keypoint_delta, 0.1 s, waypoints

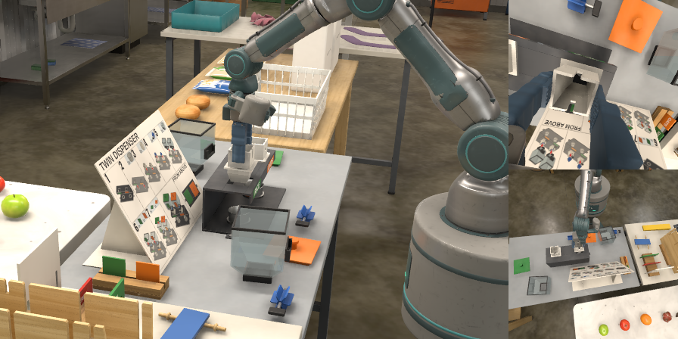R -9 686 1740, -1 100 -1, -23 -1 -97, 59. Base. Camera 888, 2 38 92, 100 -4 0

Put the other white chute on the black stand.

R499504499501498492504500512 B500501500
